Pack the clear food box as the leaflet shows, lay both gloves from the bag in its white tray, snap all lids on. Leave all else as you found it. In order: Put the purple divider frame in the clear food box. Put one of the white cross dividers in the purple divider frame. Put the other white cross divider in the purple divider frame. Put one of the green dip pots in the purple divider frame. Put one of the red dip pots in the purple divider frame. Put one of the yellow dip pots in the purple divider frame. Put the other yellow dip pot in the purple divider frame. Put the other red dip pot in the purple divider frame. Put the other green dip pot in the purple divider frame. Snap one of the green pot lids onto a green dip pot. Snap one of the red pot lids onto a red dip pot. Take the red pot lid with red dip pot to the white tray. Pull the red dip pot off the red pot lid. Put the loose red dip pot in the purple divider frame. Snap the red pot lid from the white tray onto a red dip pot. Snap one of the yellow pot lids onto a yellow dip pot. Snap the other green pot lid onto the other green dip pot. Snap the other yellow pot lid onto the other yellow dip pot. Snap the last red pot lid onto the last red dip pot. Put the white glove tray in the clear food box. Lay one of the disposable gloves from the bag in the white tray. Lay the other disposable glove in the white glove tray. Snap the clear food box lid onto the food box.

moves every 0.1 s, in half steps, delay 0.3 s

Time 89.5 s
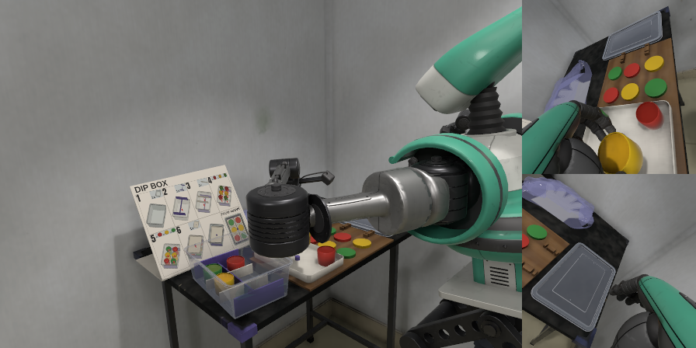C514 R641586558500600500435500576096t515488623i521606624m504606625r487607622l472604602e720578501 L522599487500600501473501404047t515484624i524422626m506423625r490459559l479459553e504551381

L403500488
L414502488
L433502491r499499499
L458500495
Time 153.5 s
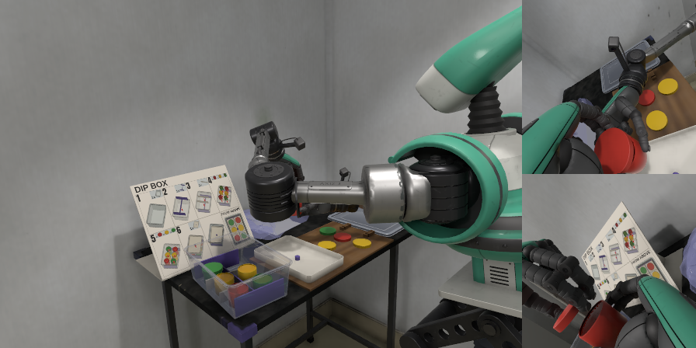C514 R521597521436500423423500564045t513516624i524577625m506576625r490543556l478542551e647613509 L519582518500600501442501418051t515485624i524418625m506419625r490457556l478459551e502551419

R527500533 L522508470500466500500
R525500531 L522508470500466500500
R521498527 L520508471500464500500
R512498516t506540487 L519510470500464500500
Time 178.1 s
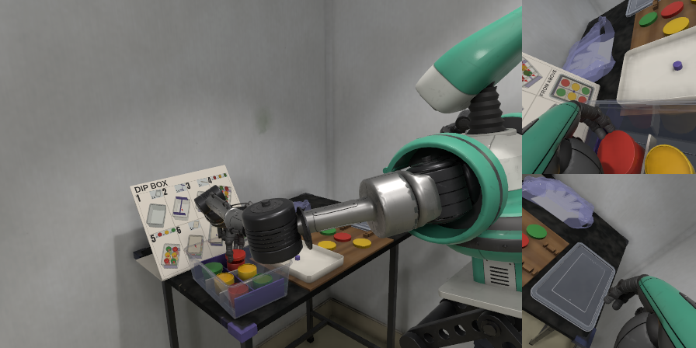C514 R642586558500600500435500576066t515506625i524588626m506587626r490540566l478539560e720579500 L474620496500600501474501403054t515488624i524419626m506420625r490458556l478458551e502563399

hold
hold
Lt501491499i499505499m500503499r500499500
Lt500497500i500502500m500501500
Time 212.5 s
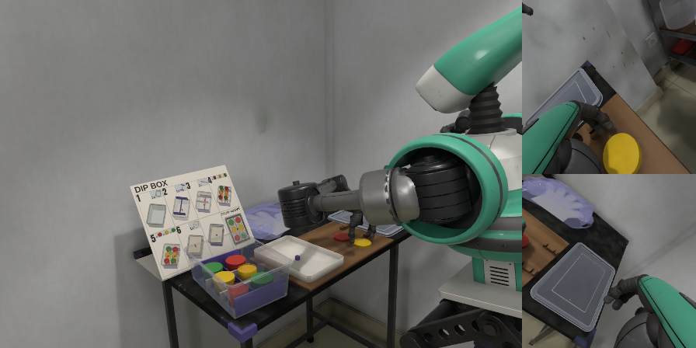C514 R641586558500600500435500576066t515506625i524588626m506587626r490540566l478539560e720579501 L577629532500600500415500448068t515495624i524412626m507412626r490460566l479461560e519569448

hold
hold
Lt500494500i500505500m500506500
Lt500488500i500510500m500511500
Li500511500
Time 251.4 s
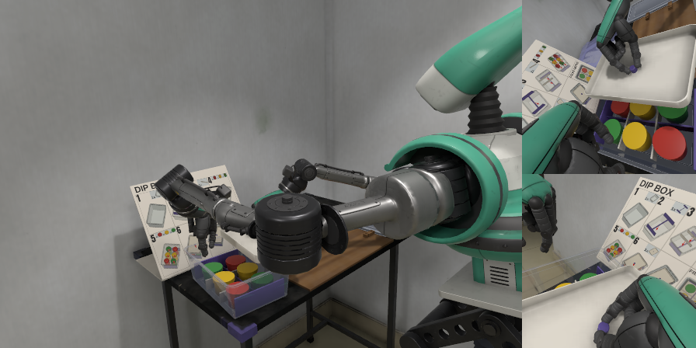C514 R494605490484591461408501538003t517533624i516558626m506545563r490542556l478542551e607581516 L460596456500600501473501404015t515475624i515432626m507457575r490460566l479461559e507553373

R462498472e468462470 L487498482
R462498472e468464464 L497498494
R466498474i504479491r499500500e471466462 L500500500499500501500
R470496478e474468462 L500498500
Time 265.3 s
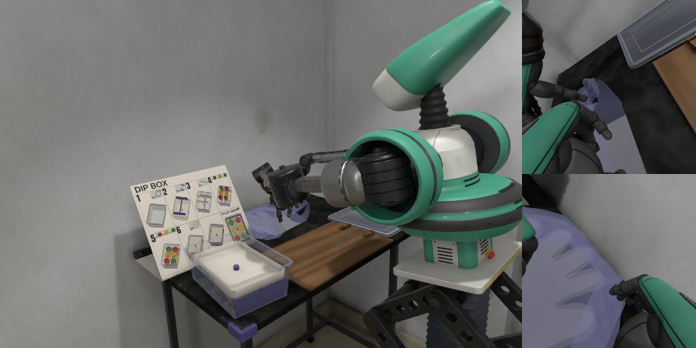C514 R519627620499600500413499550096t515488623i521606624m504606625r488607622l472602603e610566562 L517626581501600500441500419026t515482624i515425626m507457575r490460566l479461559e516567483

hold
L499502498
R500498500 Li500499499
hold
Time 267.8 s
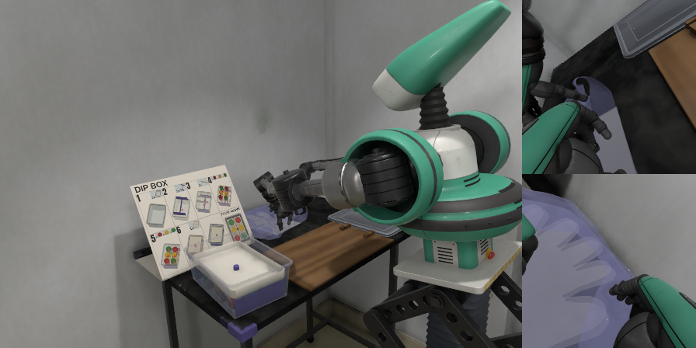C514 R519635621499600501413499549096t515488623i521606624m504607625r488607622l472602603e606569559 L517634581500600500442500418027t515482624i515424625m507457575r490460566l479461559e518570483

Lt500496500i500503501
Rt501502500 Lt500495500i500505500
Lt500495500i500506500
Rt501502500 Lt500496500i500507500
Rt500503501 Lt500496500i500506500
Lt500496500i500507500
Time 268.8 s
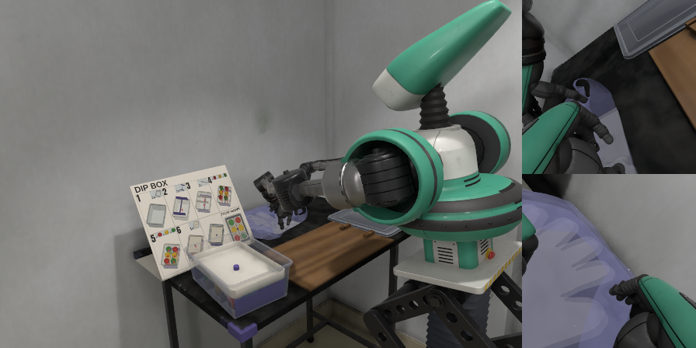C514 R519635621499600501413498549096t516490623i521606624m504606626r488607622l472603603e606569559 L517634581500600501442501418015t515474625i515432626m507457575r490460566l479461559e518570483

Lt500495500
Lt500495500i501506500
Rm500501500 Lt500494500i501506500
Lt500494500i501506500
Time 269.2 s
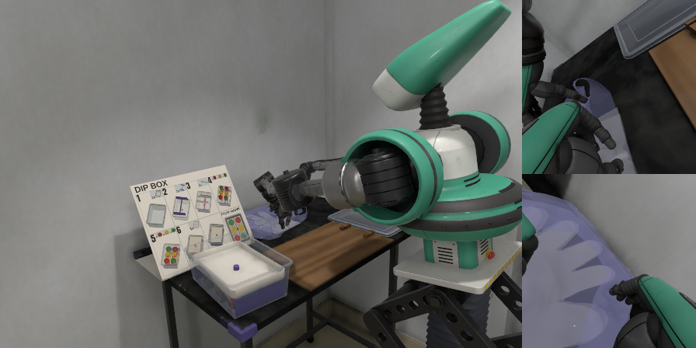C514 R519635620499600501413499549096t516490623i521606624m504606625r488607622l472603603e606569559 L517634581500600501442501418004t515469625i516442626m507457575r490460566l479461559e518570483

Rt499502500 Lt500494499i501507498
Lt500493499i501506498
hold
Rt500501500 Lt500489497i501509497m500500499r500500499
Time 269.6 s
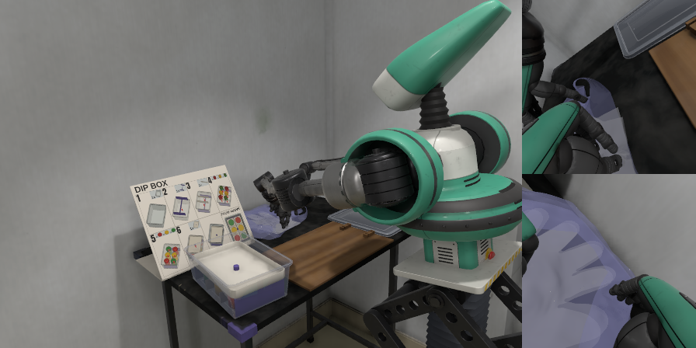C514 R519635620499600501413499549096t516491623i521606624m503606625r488607622l472603603e606569559 L517634581500600501442500418000t515463625i517447626m507457575r490460566l479461559e518570483

Lt502479492i504520492m500500497r500500497l500500497
Lt504470486i506530485
L502500499t504469485m500500497r500500497l501500497
Rm501500501 L506490495i506530484m500500497r500500497l501499498
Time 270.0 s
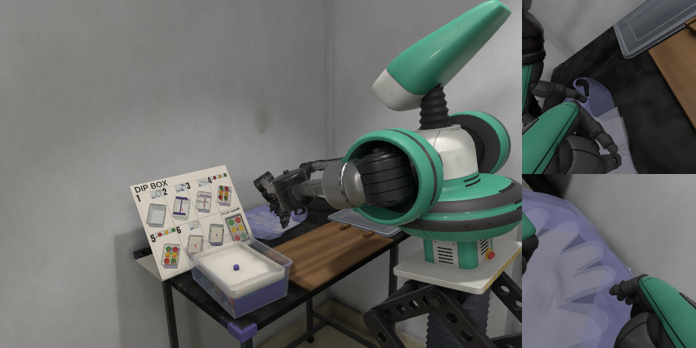C514 R519635620499600501413499549096t515491623i521606624m503606625r488607622l472603603e606569559 L517634581500600500442500418000t515462625i516447626m507457574r490460565l479461559e518570483

L515480487m500500497r500500497l501499498
L530474471m500500497r500500497l500500498e446490457
L545476458m500500497r500500497l500500498e440488446
L560482445m500500497l500500498e443490441
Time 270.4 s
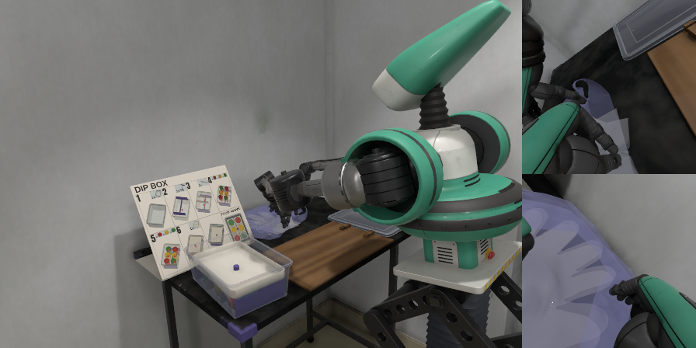C514 R519635621499600501413499549096t515491623i521606624m504607625r488607622l472603603e606569559 L518633580500600500442500418000t515462625i517448626m507457570r490460561l479460555e516570482

Rt501501501m500499500 L571488435m500500497r500499498l500499498e450492443
L577492430m500500497l500499498e460490448
Rt501501500 L580494427m500499498r500499499e468490454
L582494426m500499498r499499499l500499499e474488461
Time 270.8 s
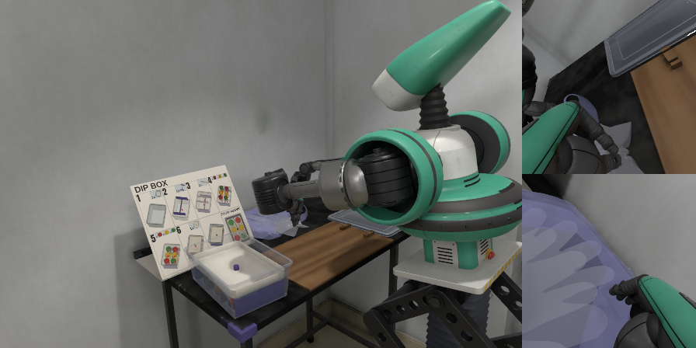C514 R519635621499600501413498549096t515491623i521606624m504607626r488607622l472603603e606569560 L528628570499600501442500418000t515462625i517448626m507457566r490460558l479460553e504568471

L582492426m500499499e478490463
L579488426r499499499e484490469
Rt500501501m499499500 L567474428497502497500r500498499e483486472
L538446437497506497500e481474469
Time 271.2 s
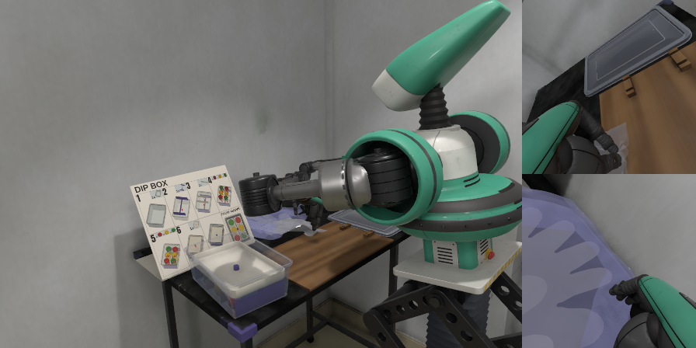C514 R519635621499600501413499549096t516492623i521606624m504607625r488607622l472603603e606569560 L545626554499600501442500418000t515462625i517448626m507456563r490459557l478458551e496566461

L508420448499512498500
L483404462499514498500
L470402468497514500500
Rt501500500m501500500 L465400472497514500500
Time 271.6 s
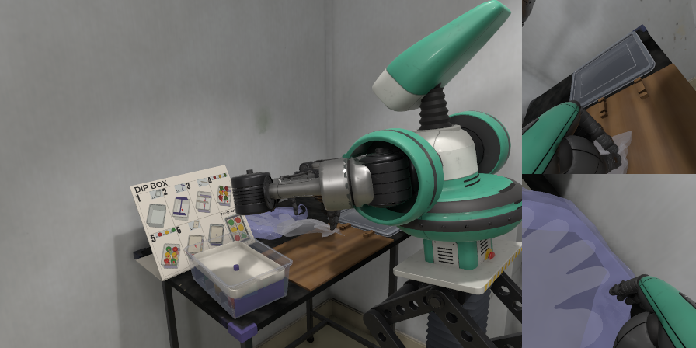C514 R519635621499600501413499549096t515492623i521606624m504606625r488607622l472603603e606569560 L556620541500600501441501419000t515462625i517448626m507455563r490457556l478458551e492562454

L465398475497514500500e489460470
L465396475497514500500e492460473
L464396473499514498500e495464473
L464398473499514498500e497468479
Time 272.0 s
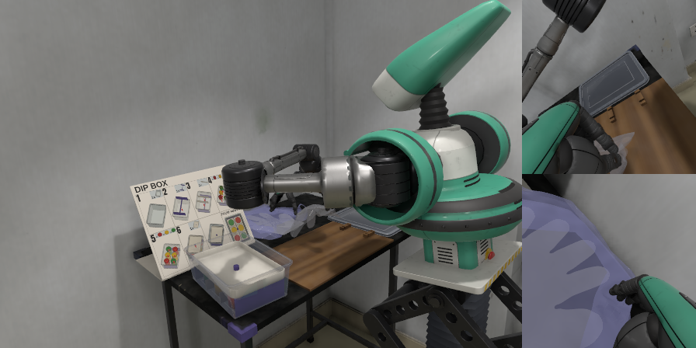C514 R519635621499600501413499549096t515492624i521606624m504606625r488607622l472603603e606569559 L550597532500600501432500426000t515462625i517448626m507455563r490457556l478458551e488554446

L458404470499512498500e497472476
L449416460499512498500e497480466
L434434449499510498500e496486450
L423460437
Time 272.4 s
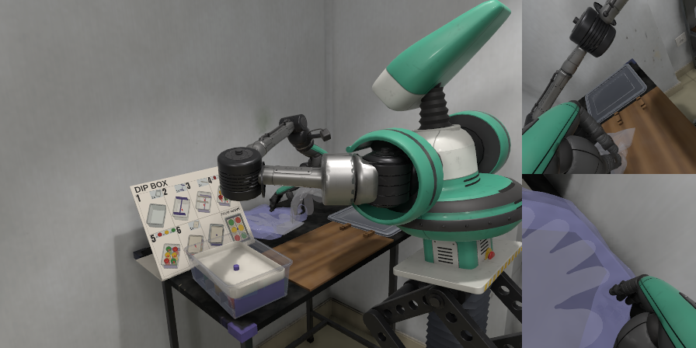C514 R519635620499600501413499549096t516492624i521606624m504606625r488607622l472603603e606569559 L542576526500600501425500433000t515462625i517449626m507455563r490457556l478458551e487546440

L417480432
L415492431
L414494432
L414494432
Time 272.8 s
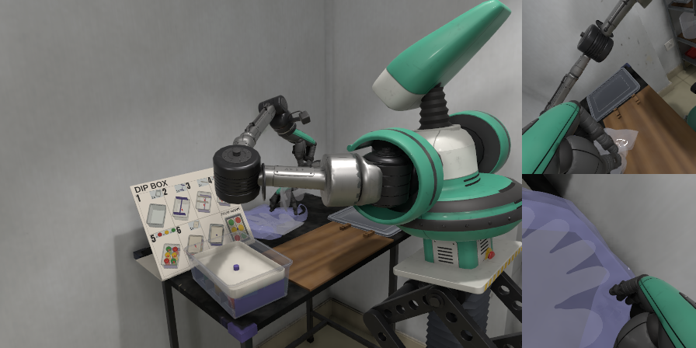C514 R519635621499600501413499549096t516492624i521606624m504606625r488607622l472603603e606569559 L528565515500600501423500437000t515462625i517448626m507455563r490457556l478458551e486544428

Rm499500500 L415494431e514500434
L414494429
L414494429
L415496431
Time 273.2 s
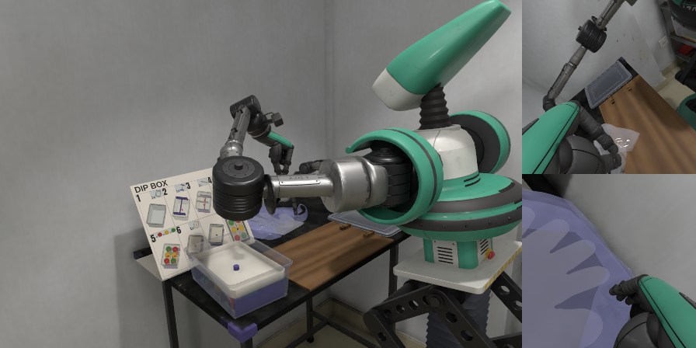C514 R519635620499600501413499549096t516492624i521606624m504606625r488607622l472603603e606569559 L510564500500600500423500437000t515462625i517448626m507455563r490457556l478458551e487547412

L415494431
L415494431
Rm501500500 L423496437
L439496452
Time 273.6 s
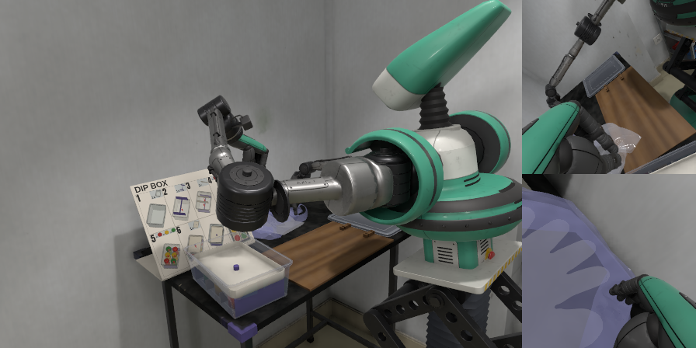C514 R519635620499600501413499549096t516492624i521606624m504606625r488607622l472603603e606569559 L491563485500600500422500437000t515462625i517448626m507455563r490457556l478458551e490547400

L458496467
L480498486
L495500497
hold
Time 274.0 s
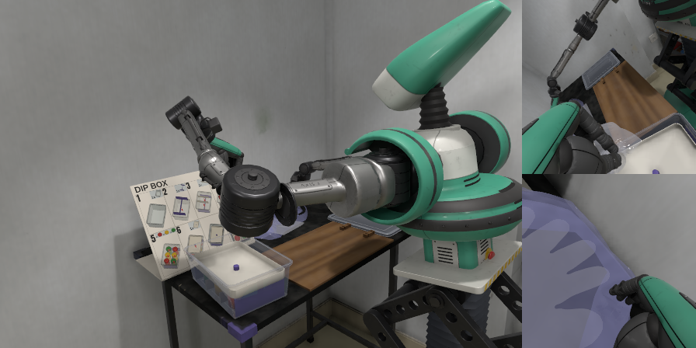C514 R519635620499600501413499549096t516492624i521606624m504606625r488607622l472603603e606569559 L478562474500600500422500437000t515462625i517448626m507455563r490457556l478458551e492547395

Rm499500500
hold
hold
L500498503
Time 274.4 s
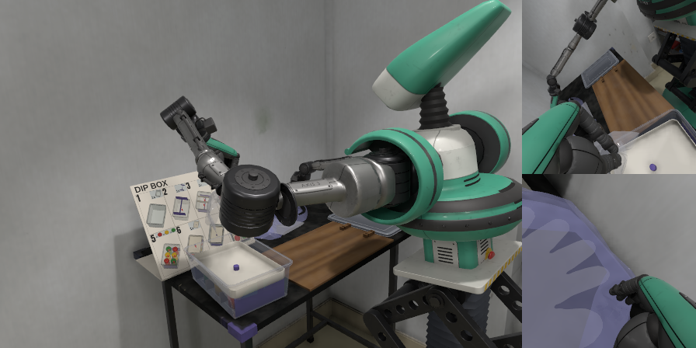C514 R519635620499600501413499549096t516492624i521606624m504606625r488607622l472603603e606569559 L475562472500600500422500437000t515462625i517448626m507455563r490457556l478458551e492547395

hold
Rt500500499
hold
Rm501500500
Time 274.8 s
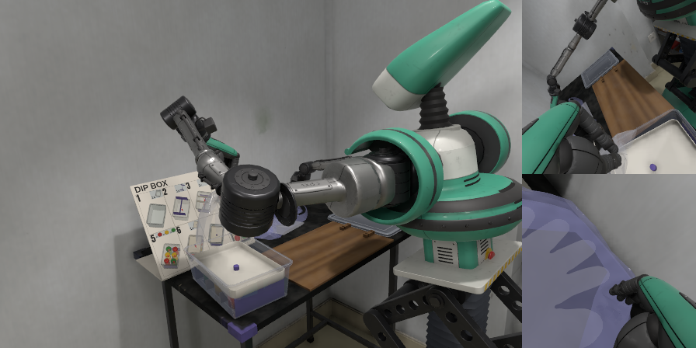C514 R519635620499600501413499549096t516492624i521606624m504606625r488607622l472603603e606569559 L475562472500600500422500437000t515462625i517448626m507455563r490457556l478458551e492547395

hold
hold
hold
hold
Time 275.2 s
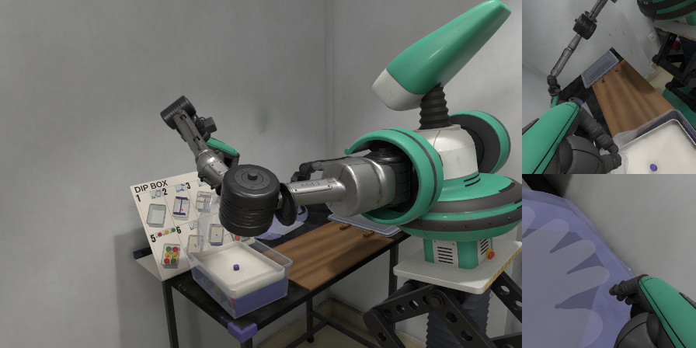C514 R519635620499600501413499549096t516492623i521606624m504606625r488607622l472603603e606569559 L475562472500600500422500437000t515462625i517448626m507455563r490457556l478458551e492547395

hold
L502528499
L502556496
Rm499500500 L502570493
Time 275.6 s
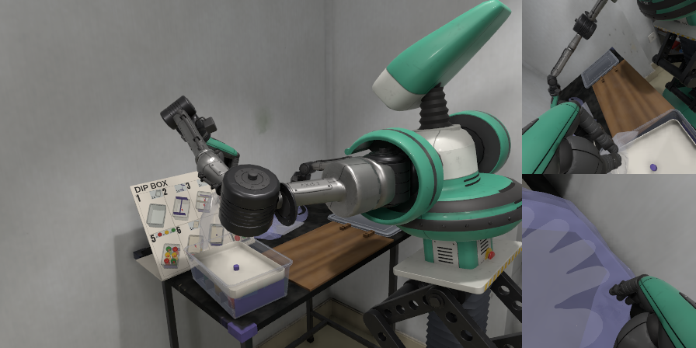C514 R519635621499600501413498549096t516492622i521606624m504606625r488607622l472603603e606569559 L475562472500600500422500437000t515462625i517448626m507455563r490457556l478458551e492547395

L502572487
L503572482
L504570480
L506570479
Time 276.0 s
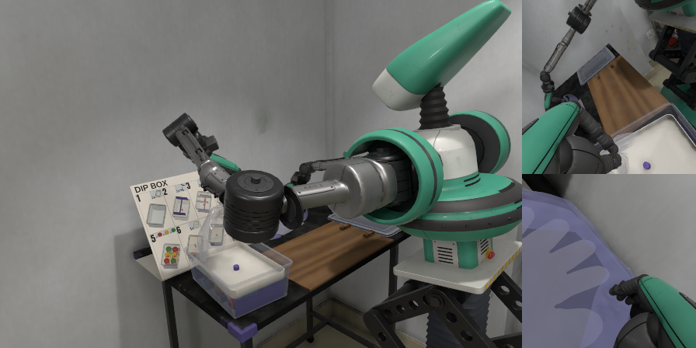C514 R519635621499600501413498549096t516491622i521606624m504606625r488607622l472603603e606569559 L476574471500600500422500437000t515462625i517448626m507455563r490457556l478458551e494549392

L507568478
L511564477
L516562476
Rm500500501 L519560476
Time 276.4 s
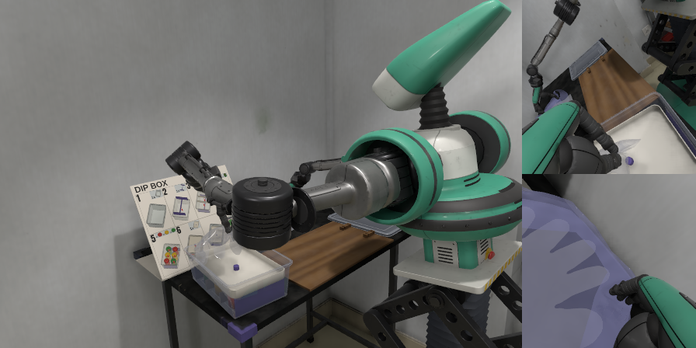C514 R519635621499600501413498549096t516491622i521606624m504606625r488607622l472603603e606569559 L476589467500600500422500437000t515462625i517448626m507455563r490457556l478458551e497549385

L521558479
L522554483e513500481
Rt500498501 L524550487e511502485
Rt499497501 L525544492e509502486
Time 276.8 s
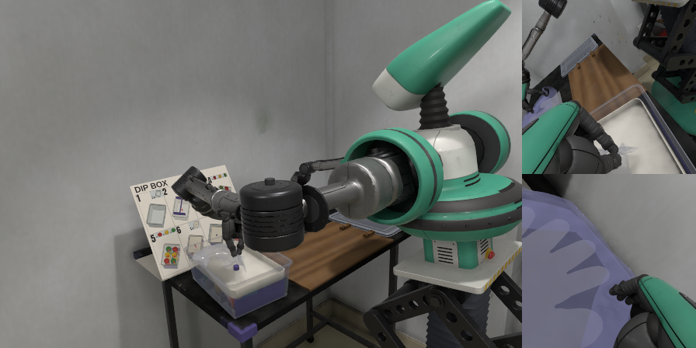C514 R519635621499600501413498549096t516491622i521606624m504607625r488607622l472603603e606569559 L479601462500600500422500437000t515462625i517448626m507455563r490457556l478458551e501548380

Rt499497500m501500500 L522538492
L513524494
Rt500499499 L506508498
hold
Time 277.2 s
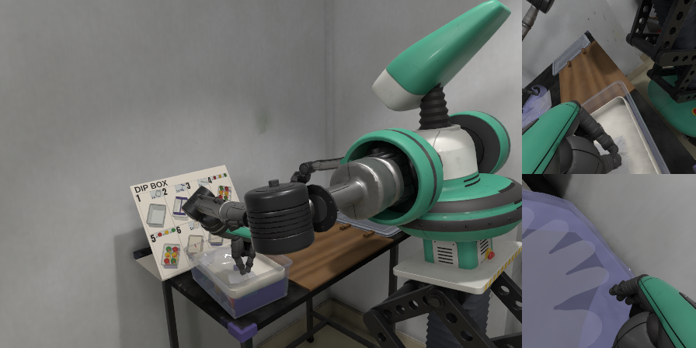C514 R519635621499600501413498549096t515489623i521606624m504606626r488607622l472603603e606569560 L485614459500600500422500437000t515462625i517448626m507455563r490457556l478458551e504548377

hold
Rm500499499
hold
Rt500500501
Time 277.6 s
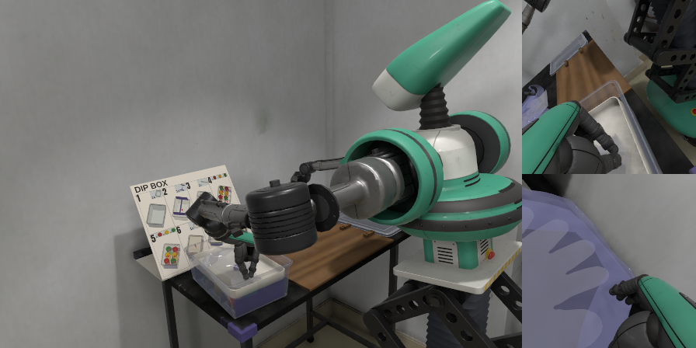C514 R519635621499600501413498549096t515487622i521606624m504607626r488607622l472603603e606569559 L486616458500600500422500437000t515462625i517448626m507455563r490457556l478458551e505548376

hold
hold
Rt501501500m500500501
hold
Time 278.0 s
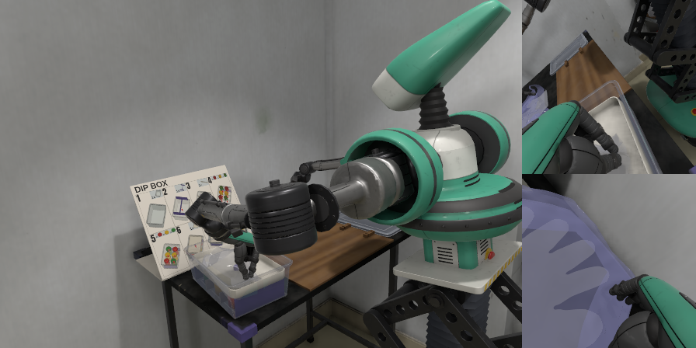C514 R519635621499600501413499549096t515487622i521606624m504606625r488607622l472603603e606569559 L486616458500600500422500437000t515462625i517448626m507455563r490457556l478458551e505548376

hold
hold
Rt500499500m499500500
Rt500498499
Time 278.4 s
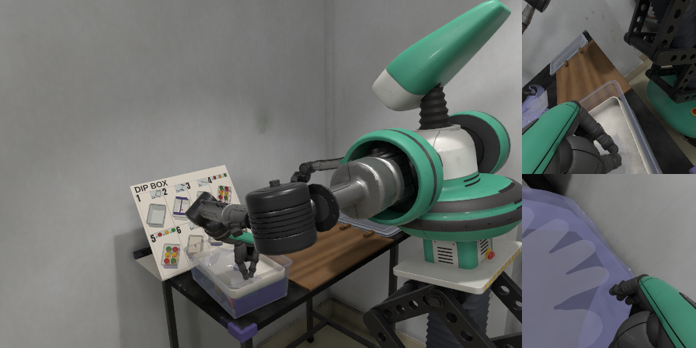C514 R519635621499600501413499549096t515487622i521606624m504606625r488607622l472603603e606569559 L486616458500600500422500437000t515462625i517449626m507455563r490457556l478458551e505548376

Rt499496498
Rt499496498
Rt500501501
Rt500503502
Rt500503502
Rt500502501
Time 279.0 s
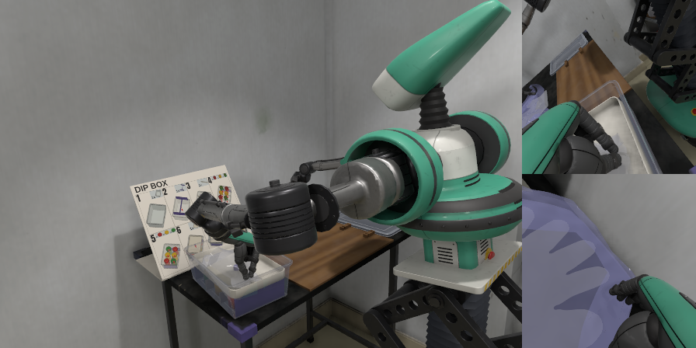C514 R519635621499600501413498549096t515484621i521606624m504606625r488607622l472603603e606569560 L486616458500600500422500437000t515462625i517449626m507455563r490457556l478458551e505548376

Rt500503501
Rm501500500
hold
Rt501503501
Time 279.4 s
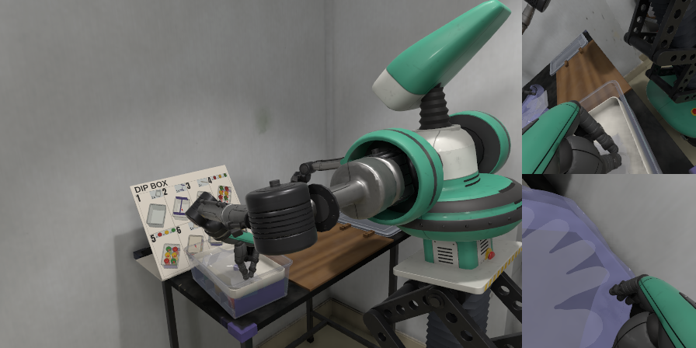C514 R519635621499600501413499549096t515487623i521606624m504607625r488607622l472603603e606569559 L486616458500600500422500437000t515462625i517449626m507455563r490457556l478458551e505548376

hold
Rm500500501 Lt503475489i504523489m500500501r500501501l500500501
Lt501496497i501501498m500501506r500501502
Lt500515499i498479501m500499508r500503506l501503505
Rm500499500 Lt500521500i498476500m500501509r500502506l501502505
Lt499521501i498478500m500500506r500501504
Lt499510500i499491499m499500502r500500502l500500502
Lt500502500i500498500m500500501r500500502l500500502
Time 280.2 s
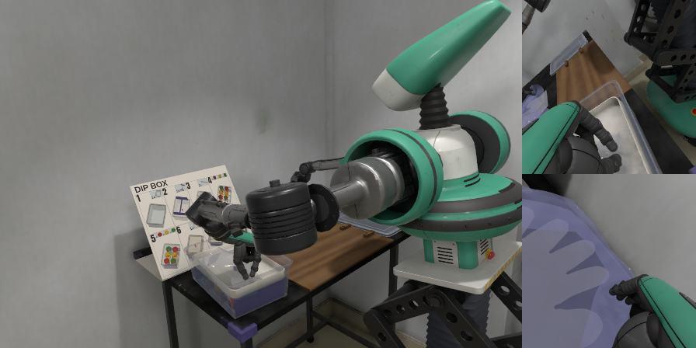C514 R519635621499600501413498549096t515488623i521606624m504607626r488607622l472603603e606569559 L486616458500600500422500437006t515468624i516438626m507455570r490459560l479460554e505548376

Rm499499500 Lr500500502
Lr500500502l500500502
Lr500500502
Rm500499500 L500498500
hold
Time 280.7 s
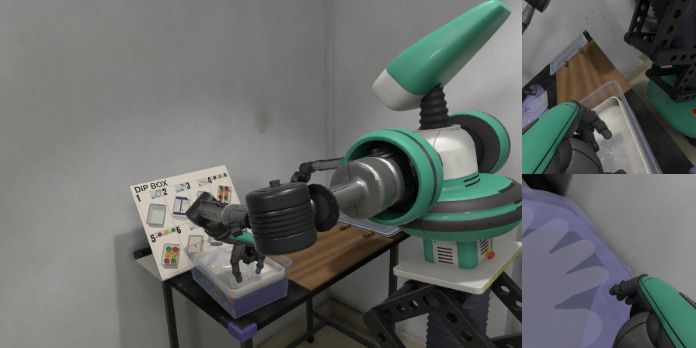C514 R519635621499600501413499549096t515488623i521606624m504607625r488607622l472603603e606569559 L486616458500600500422500437027t515482625i515424626m507456574r490460565l478460558e505548376

L500476500
L500446503
L507436526500498500500
L516448561500496500500
L523470587499494498500
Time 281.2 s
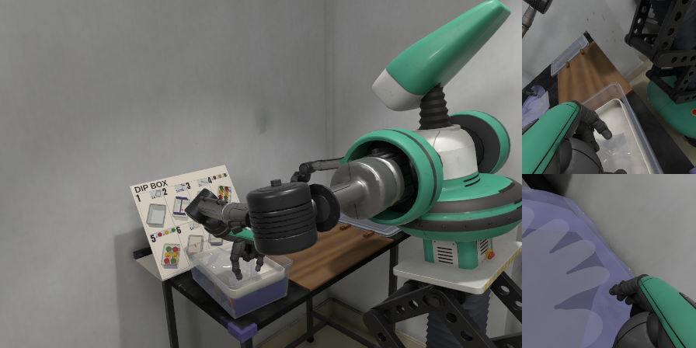C514 R519635621499600501413499549096t515488623i521606624m504606625r488607622l472603603e606569559 L486612458500600500422500437027t515482625i515424626m507456574r490460566l478461559e505548376

Rt500501500 L524488601499492498500
L526498605500492500500
L528500605501492502500
Rt500502500 L528500605503492500500
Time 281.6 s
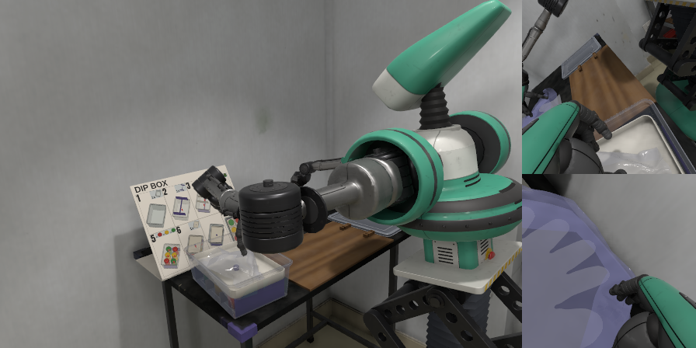C514 R519635621499600501413499549096t515488623i521606624m504606625r488607622l472603603e606569559 L490603472500600499424500435027t515482625i515424626m507456574r490460566l478461559e501549381

Rm501500500 L528500605503492500500e465512578
Rt500502500 L528500605501492502500
Rt501502501 L527500607501492502500
Rt501502501 L528500605501492502500
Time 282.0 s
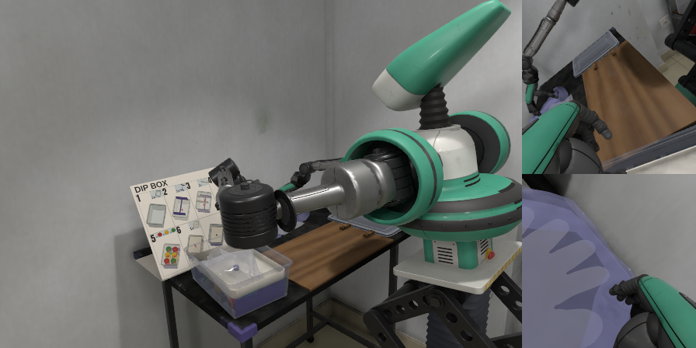C514 R519635621499600501413499549096t515489623i521606624m504606625r488607622l472603603e606569559 L496603494501600500428500430027t515482625i515424626m507456574r490460566l478461559e492554396

Rt501503501 L526500605501492502500
Rt501503500 L526502605501492502500e492502594
L528502605501492502500e499498596
L528500605501492502500e506500595
